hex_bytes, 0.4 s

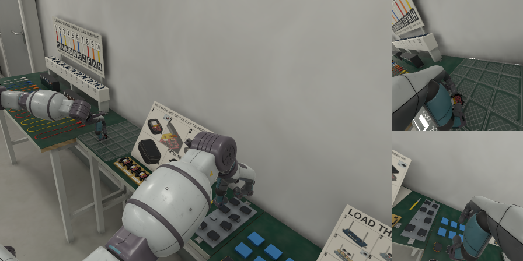R 152 590 655, -1 100 1, 84 1 55, 22, tips 24 29 133, 25 87 135, 8 55 93. L -437 854 1395, 26 97 1, 11 -1 -99, 16, tips 25 -32 134, 26 -83 136, 9 -54 81. Base. Camera 868, 4 49 87, 100 -8 0

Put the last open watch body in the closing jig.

800800800800800800D098008008008008008008008008007D29487C3800800800FBA8008008008008008008027F27F5800800800
